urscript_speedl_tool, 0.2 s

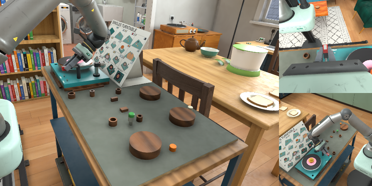R -303 335 886, -65 64 -41, -53 0 85, 15. Base. Camera 1249, 4 44 90, 100 -8 0

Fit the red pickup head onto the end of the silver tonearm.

speedl(in_tool([0.000, 0.000, 0.000, 0.00, 0.00, 0.00]), a=5)
rq_move(255)
set_base([0.000, 0.000, 0.00])
